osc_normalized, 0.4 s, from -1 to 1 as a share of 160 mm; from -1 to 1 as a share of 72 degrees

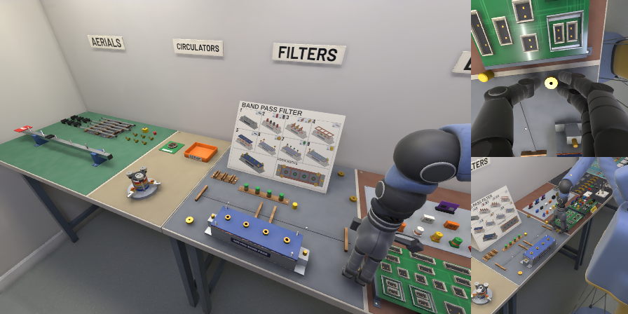R 524 -185 22, 1 0 -100, -97 26 -1, 30, tips 0 -27 177, 15 26 178, -15 26 178. Camera 139 23 577, 78 27 -57, 32 -95 0

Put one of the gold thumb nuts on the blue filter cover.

[-0.003, 0.004, -0.003, 0.000, 0.000, 0.000, 0.74, 0.000, 0.033, -0.001, 0.000, -0.035, -0.002, 0.000, -0.035, -0.002]
